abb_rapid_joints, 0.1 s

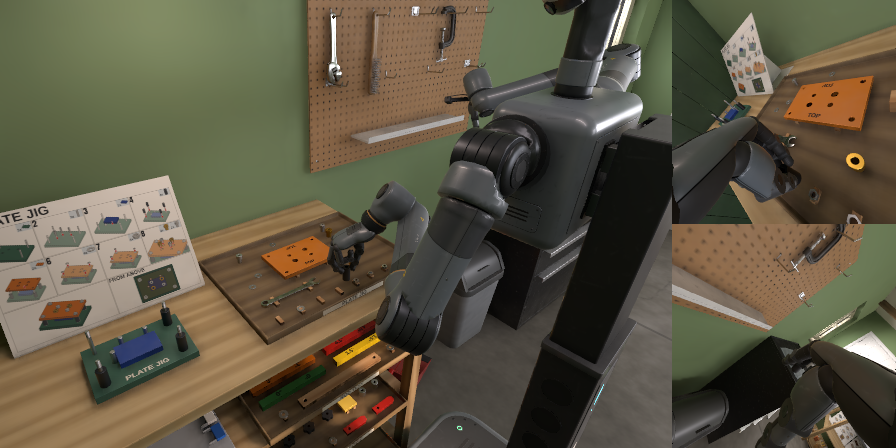R joints 47 105 -59 133 44 -98 105, 474 -470 305, -5 -36 -93, 49 -82 29, 96, tips 17 -13 122, 29 106 123, 6 107 125, -18 107 121. L joints -2 36 -45 128 -14 -107 98, 400 209 73, 0 0 -100, -62 -79 0, 11, tips 17 -31 124, 24 -57 125, 6 -60 125, -13 -41 58. Torso joints 789. Base. Camera -226 828 687, 64 -59 -49, -67 -74 1
T_ROB_R: MoveAbsJ [47.2,104.7,-59.3,133.4,44.2,-97.7,105.0], vmax, fine, tool0;
T_ROB_R: g_MoveTo 96.0;
T_ROB_R: Set_thumb [16.9,-12.8,121.9];
T_ROB_R: Set_index [29.1,106.0,123.5];
T_ROB_R: Set_middle [5.6,107.0,124.6];
T_ROB_R: Set_ring [-18.0,106.8,121.1];
T_ROB_L: MoveAbsJ [-2.3,36.2,-45.1,128.4,-13.9,-107.0,98.3], vmax, fine, tool0;
T_ROB_L: g_MoveTo 10.9;
T_ROB_L: Set_thumb [17.0,-31.2,124.0];
T_ROB_L: Set_index [24.4,-57.2,124.7];
T_ROB_L: Set_middle [5.6,-60.2,125.2];
T_ROB_L: Set_ring [-13.4,-40.9,57.7];
Set_torso [789.1];
Set_base [0.0,0.0,0.0];

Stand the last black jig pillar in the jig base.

T_ROB_R: MoveAbsJ [47.3,104.7,-59.3,133.4,44.2,-97.8,105.0], vmax, fine, tool0;
T_ROB_R: Set_thumb [16.8,-12.7,121.9];
T_ROB_R: Set_index [29.1,105.9,123.5];
T_ROB_L: MoveAbsJ [-2.2,37.9,-40.0,132.4,-10.6,-109.2,94.5], vmax, fine, tool0;
T_ROB_L: g_MoveTo 0.0;
T_ROB_L: Set_thumb [18.0,-44.3,120.0];
T_ROB_L: Set_index [24.4,-52.7,122.7];
T_ROB_L: Set_middle [5.6,-53.5,122.7];
T_ROB_L: Set_ring [-13.3,-41.3,57.1];
